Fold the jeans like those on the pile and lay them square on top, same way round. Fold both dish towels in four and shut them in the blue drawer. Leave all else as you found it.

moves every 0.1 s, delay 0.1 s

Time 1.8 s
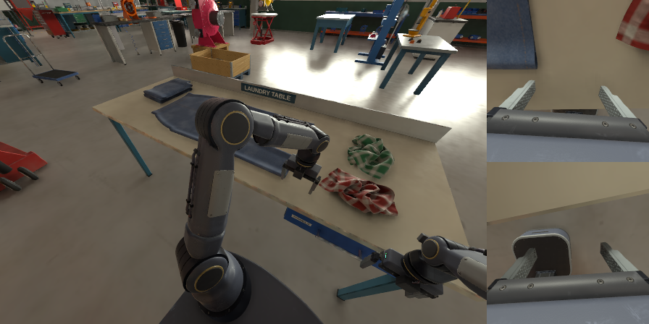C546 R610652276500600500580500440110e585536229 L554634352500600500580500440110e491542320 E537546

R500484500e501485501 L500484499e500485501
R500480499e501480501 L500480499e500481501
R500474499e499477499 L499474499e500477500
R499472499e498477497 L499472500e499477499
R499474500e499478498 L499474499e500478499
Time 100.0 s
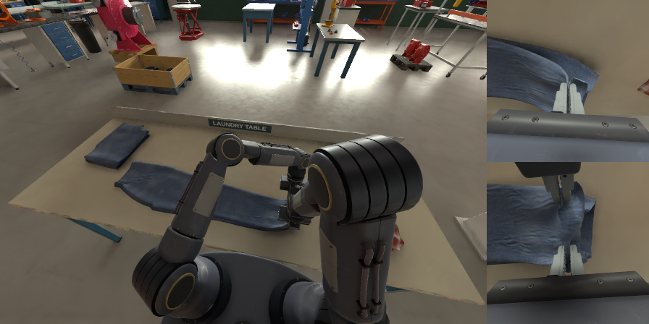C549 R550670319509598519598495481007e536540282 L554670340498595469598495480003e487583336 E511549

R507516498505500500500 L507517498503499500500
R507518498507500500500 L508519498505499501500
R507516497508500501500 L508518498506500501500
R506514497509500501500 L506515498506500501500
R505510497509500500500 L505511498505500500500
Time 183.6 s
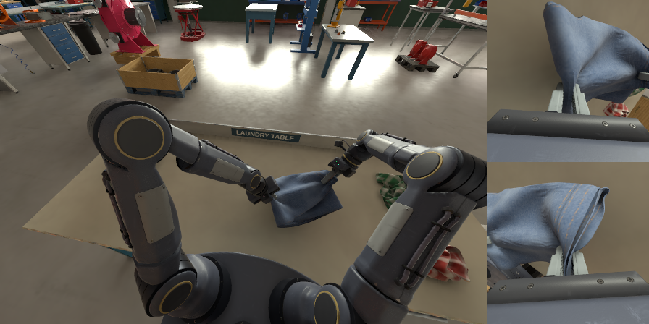C549 R592648355459590485584544531013e594560297 L534648333547587517581450530014e462537299 E511549

R525499515501493499500 L528499499500493500500
R525499515501493499500 L529499499500492500500
R525499516501492499500 L529499499500492500500
R525499515501492498500 L529499499500493501500
R524500515501493498500 L528499499500493501500
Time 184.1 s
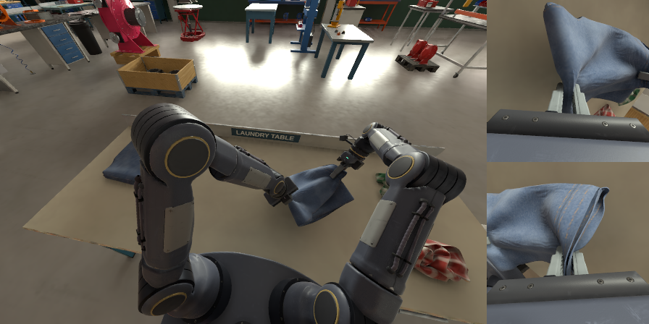C549 R604648363462590480580543542013e597572305 L549648334544587523577450540014e480538293 E511549

R523499514502493498500 L527499499501493500500
R522499514502493499500 L527499499501493500500
R518499511501494499500 L521499499500494500500
R512499508501496499500 L515499498500496500500
R506499503501498499500 L506499498500498500500
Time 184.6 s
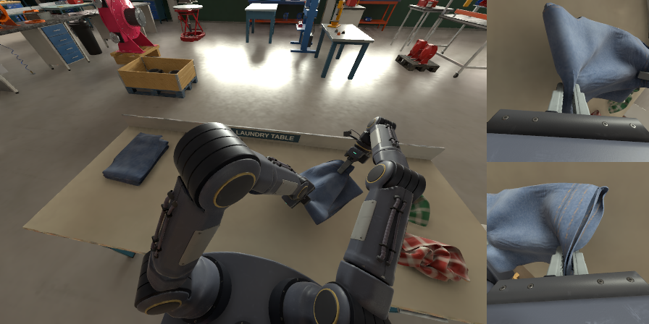C549 R613648369465591477576542550013e597589312 L562648334542587528572450548014e493541285 E511549

hold
hold
R500498500 L497499499
hold
hold
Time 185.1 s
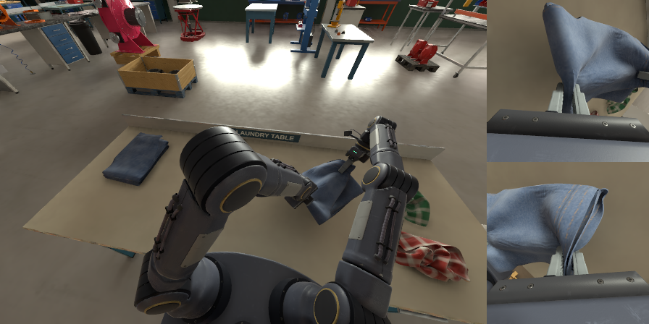C549 R614648369465591477576542550013e597590313 L563648334542586528572450548014e494541285 E511549

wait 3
B502504504
B506510509
B510518516
B514525522
B517532529
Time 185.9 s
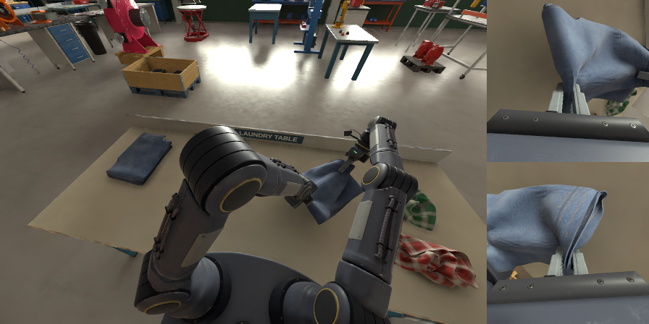C549 R614648369465591477576542550013e595591316 L562648334542586528572450548014e491541287 E511549

B520538535
B523544540
B526550545
B528553548
B530557553
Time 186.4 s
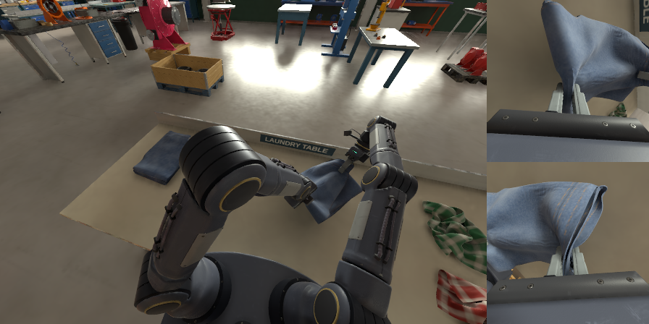C549 R614648369466591477576542550013e593591317 L562648334542586528572450548014e490541287 E511549

B532562556
B533564558
B534566559
B534567561
B533567560
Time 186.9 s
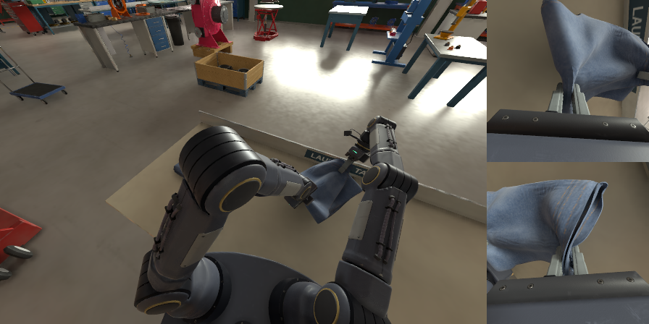C549 R614648369466591477576542550013e593590317 L563648334542586528572450548014e490541287 E511549

B534568561
B533565558
B532562557
L499499497 B531561556
B529556551
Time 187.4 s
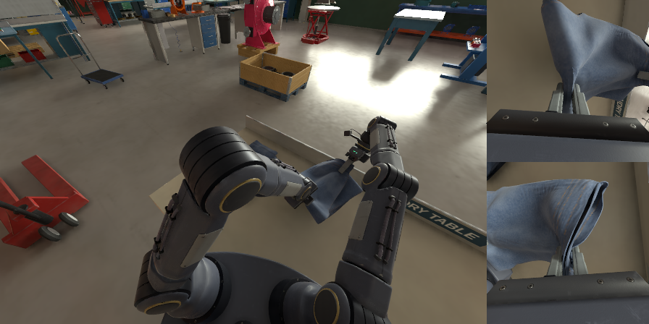C549 R614648369465591477576542550013e593590317 L563648334542586528572450548014e490541287 E511549

B527552547
B525547543
B522541538
B519535531
B515528525
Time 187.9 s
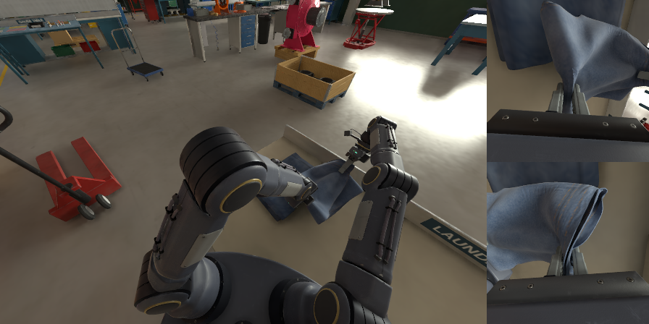C549 R614648369466591477576542550013e596590315 L563648333542586528572450548013e492541285 E511549

R501499499501500499490 B512521519
B508514514
R502499499
R502498499501500500494
R502498498502500500494
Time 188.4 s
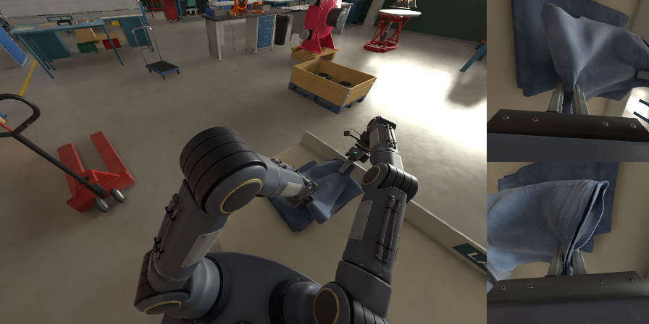C549 R614648369466591476576541550012e598591312 L563648333542586528572449548013e494541284 E511549

R501499499502500500494
R499499501501500499500
hold
hold
hold
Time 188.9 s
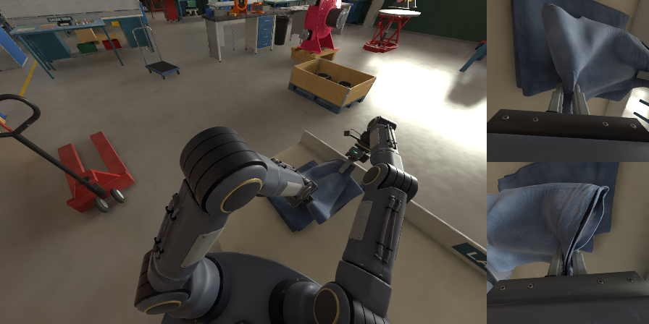C549 R614648369466591477576542550012e597591313 L563648334542586528572450548013e494541285 E511549

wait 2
R498499498500500500500 L499499499500500500500
hold
L498499499 E493501
L498499499500500500490 E471505
E439511
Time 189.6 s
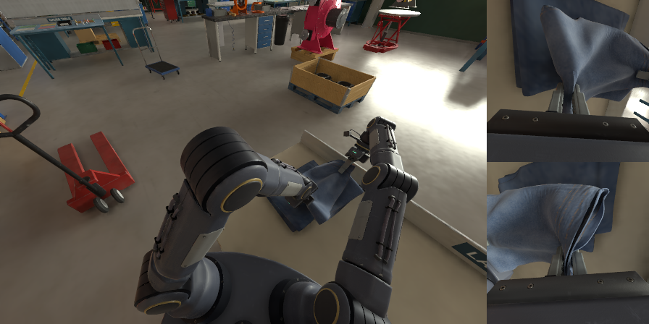C549 R612648370466591476575542551012e597590314 L562648335542586528571450549013e493541285 E511549

E409516
E395519
E402518
E429513
hold
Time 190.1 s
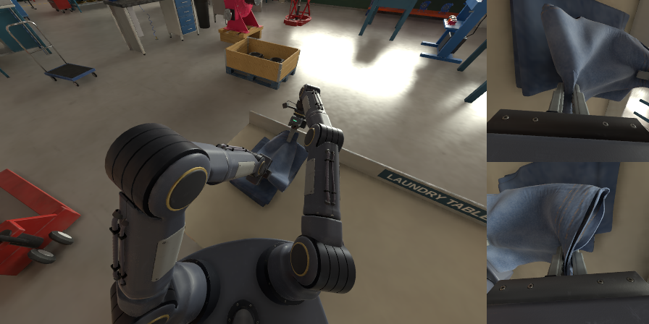C554 R542647406479591463546542578012e552589348 L512647352525586544543450575012e471540278 E485553

hold
hold
hold
hold
hold
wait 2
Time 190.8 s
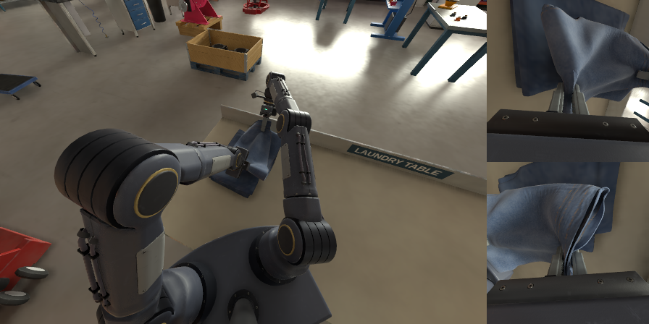C555 R526647409483591461538542582012e541589353 L501646353521586546536450578012e467539275 E480554

hold
hold
B504503500
B511508500
B516512500
R497499501 B514510500
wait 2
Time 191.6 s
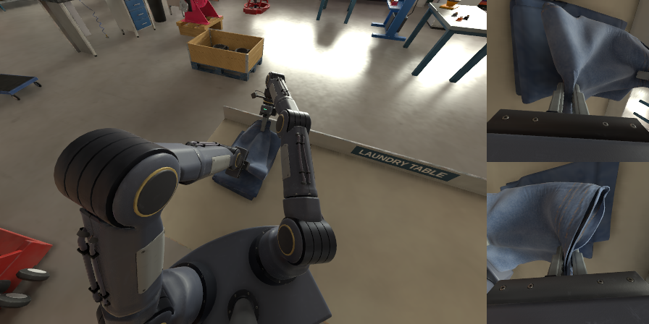C555 R526647409483591461538542582012e542589353 L501647353521586546536450579012e468539275 E480554

hold
hold
hold
L497499499
hold
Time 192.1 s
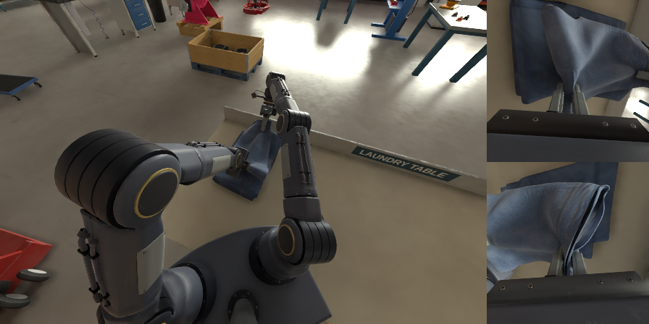C555 R526647409483591461538542582012e541589353 L501647353521586546536450578012e467539275 E480554

hold
hold
hold
R499499498500500500500 L499499499
hold
hold
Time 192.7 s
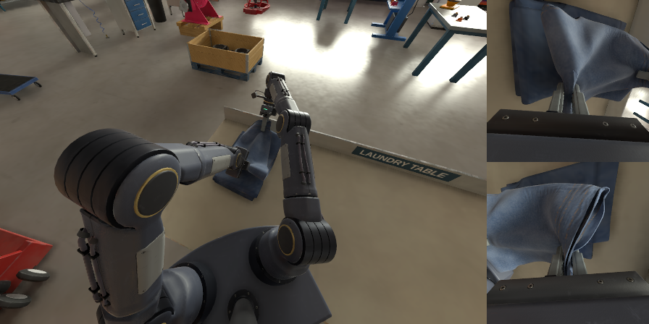C555 R526647409483591461539543582012e541589353 L501646353521586546536450578012e467539275 E480554

R500499498 L499499498
R499502497501500500500 L498502496
R498505496502500500500 L498505495
R497509495503500499500 L496509494
R497513495 L495512494
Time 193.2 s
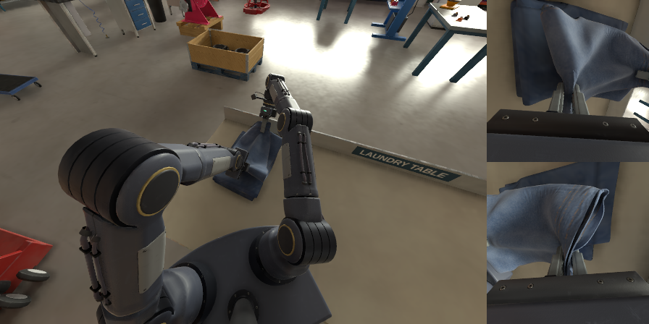C555 R525650408483591463539541583012e542585352 L500649352521586546536450578012e467540276 E480554

R497515496503500499500 L495514494
R497515497 L495515495
R497514498503499500500 L495515496
R496514499 L495514498
R496514500 L494515498
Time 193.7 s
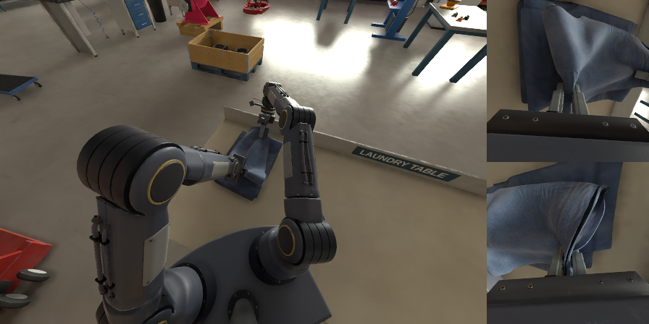C555 R524658407484593466539538584012e542584351 L498657351521586546536449578012e467543281 E480554

R495515500 L494515499
R495515501 L494515499
R495516501 L494516499
R495516501 L494516500
R495515501 L494515500
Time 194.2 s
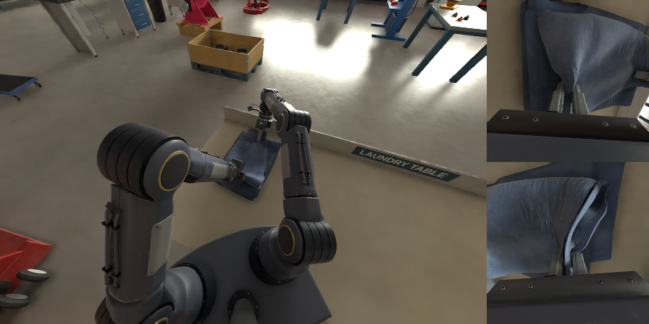C555 R521666408484593466539538584012e540589353 L496665352521586546536449578012e466547287 E480554

R496512500 L495512500
R497511499 L496509499
R498509499 L497506499
R499508498 L498505498
R499507498500500499500
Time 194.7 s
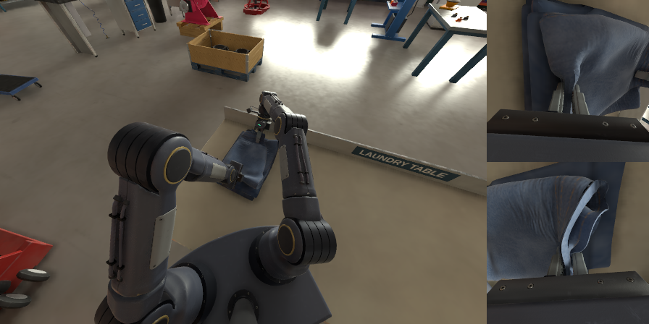C555 R521668409484593466539538584012e540592355 L495668353522586547536449578012e466549291 E480554

hold
hold
hold
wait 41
R499504498503500499508 L498502497495501502507
R500501500505500498518 L497500496491501504515
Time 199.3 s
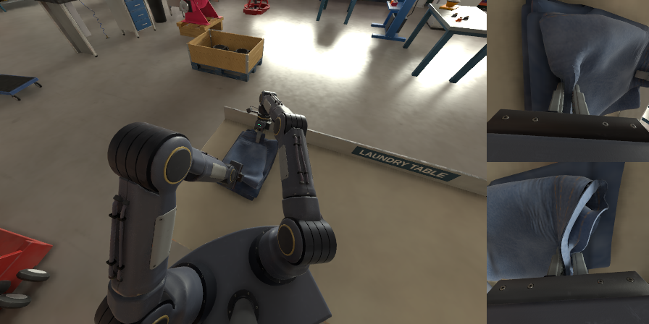C555 R521668409484593466539537584012e539591354 L495668353522586546536449578012e466549290 E480554

R501498502508500496500 L496498494487500506500
R502494504510500495528 L496496493486500508523
R503491506511500495500 L496493491486500508500
R505493509511500495525 L495494489486500507517
R506496511510500495500 L495496489487500506500
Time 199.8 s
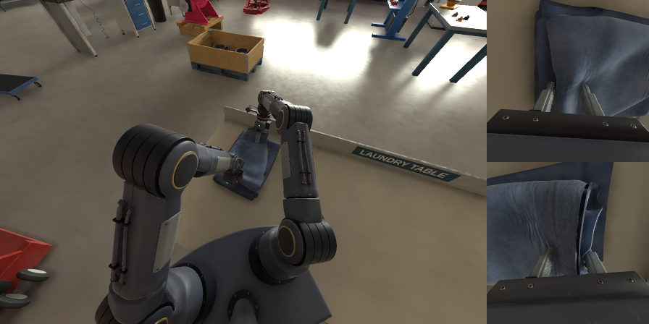C555 R522666412491598480541522588056e539580350 L494666349512596526541472587050e470549287 E480554

R505496511510500495508 L494496489488500505503
R504495507507500497500 L496495491492500504500
R502494504504500498500 L497494494496500502500
R501493502 L498494496498500501500
R500492501 L498493496
